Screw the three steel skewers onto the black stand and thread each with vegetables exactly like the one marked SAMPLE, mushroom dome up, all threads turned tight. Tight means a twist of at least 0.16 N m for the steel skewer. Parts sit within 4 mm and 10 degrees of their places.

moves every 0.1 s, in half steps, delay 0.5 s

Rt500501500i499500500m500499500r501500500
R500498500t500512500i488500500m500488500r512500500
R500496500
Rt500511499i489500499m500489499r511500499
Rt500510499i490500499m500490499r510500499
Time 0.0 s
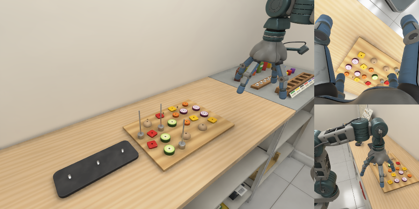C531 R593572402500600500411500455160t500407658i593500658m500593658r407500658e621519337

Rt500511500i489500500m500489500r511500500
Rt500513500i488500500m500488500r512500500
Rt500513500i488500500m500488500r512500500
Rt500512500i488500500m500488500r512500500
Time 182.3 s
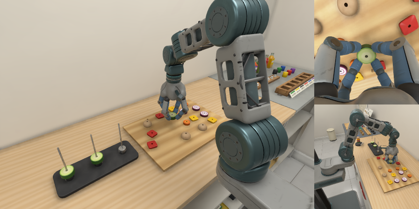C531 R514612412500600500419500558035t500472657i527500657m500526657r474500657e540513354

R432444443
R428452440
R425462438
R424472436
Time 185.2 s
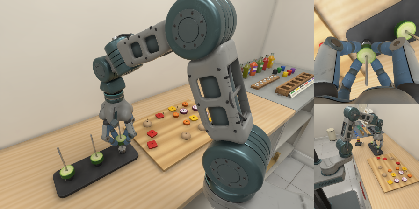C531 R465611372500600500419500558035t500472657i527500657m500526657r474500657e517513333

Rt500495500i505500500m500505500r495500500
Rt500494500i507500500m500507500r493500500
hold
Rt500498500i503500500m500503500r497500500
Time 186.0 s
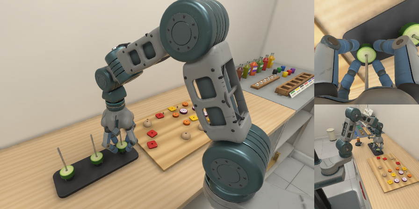C531 R465617372500600500419500558048t500466657i533500657m500533657r467500657e515514335

R500442500
R500418500
R500402500
R502400501
R509418503498506499500
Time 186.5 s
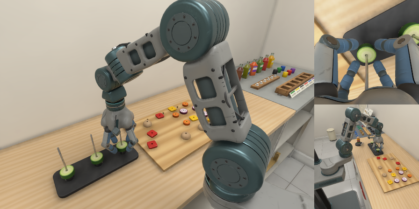C531 R465616372500600500419500558051t500465657i535500657m500535657r465500657e515514335

R521442506498512499500t500504500i496500500m500496500r504500500
R540474513500524500500t500506498i491500497m500492498r509500497
R553502517500532500500t500503500i497500500m500497500r503500500
R557532519500536500500t500507497i489500496m500490496r511500496e521494491
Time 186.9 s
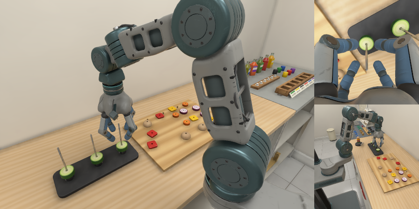C531 R465600372500600500419499558051t500465657i535500657m500535657r465500657e520511331

R558554517499536497500t500498501i502500501m500502501r498500501
R556572514499534497500t500505498i491500497m500491497r509500497
R556582516500534500500t500497502i505500502m500505502r495500502
R551584517500532500500m500504502
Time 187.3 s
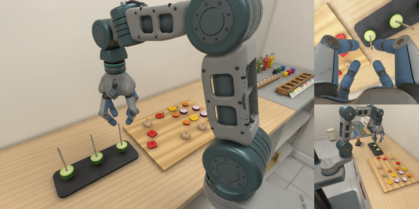C531 R470587373499600500425499566045t500468657i532500657m500532657r468500657e526509328

R545576512500528500500
R533556508502520501500
R521534506502512501500
R509514503
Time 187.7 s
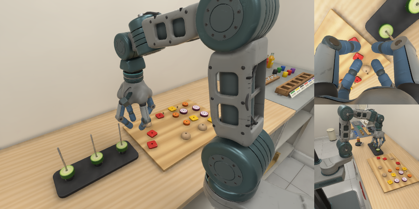C531 R482597377500600500444500583037t500471656i527500656m500527656r473500656e530508328

R504504501
hold
hold
R500510500
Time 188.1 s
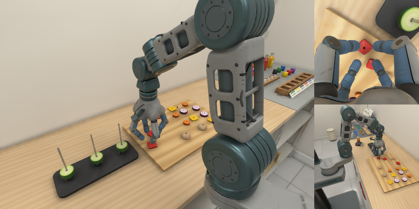C531 R492613380500600500462500593042t500469657i530500657m500531657r470500657e530509332

R500520500
R500528500
R500530500
R500526500
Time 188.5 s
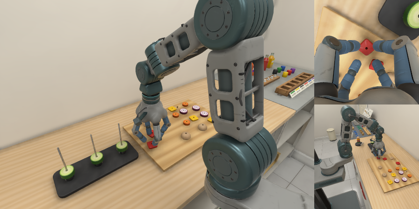C531 R493615380500600500464500593043t500469658i530500657m500531657r470500657e530509333

R500520500
R500516500
R500514500
R500516500t500505500i495500500m500494500r505500500
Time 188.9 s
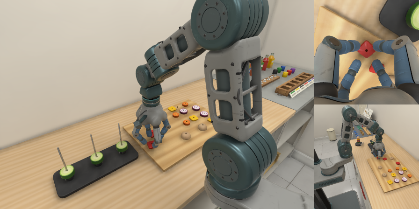C531 R493619380500600500464500593043t500469658i531500657m500531657r470500657e528510335

Rt500502500i499500500m500498500r501500500
Rt500505499i493500498m500492498r507500498
Rt500509497i488500495m500486495r512500495
Rt500511496i486500494m500484494r514500494
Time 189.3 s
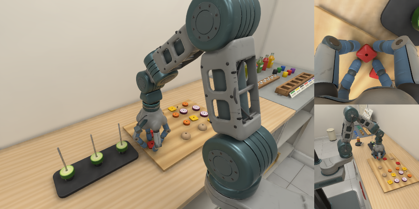C531 R493623380500600500464500593043t500469657i531500657m500531657r470500657e527511337

R499510504m500488495
R499504502t500506498r511500496
R500498500
R500488500
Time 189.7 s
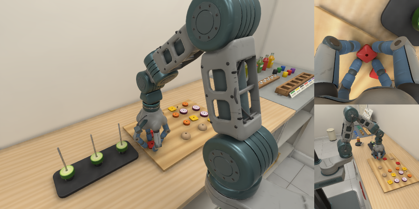C531 R493623380500600500464500593040t500470657i528500657m500529657r472500657e527511337

R500472500
R500460500
R500462500
R500470500
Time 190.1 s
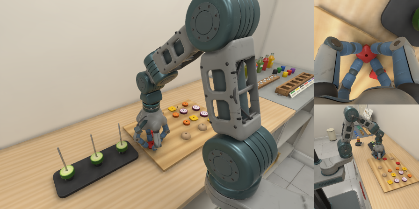C531 R493623380500600500464500593030t500475655i524500655m500524655r475500655e527511337

R500484500
hold
hold
R493494489
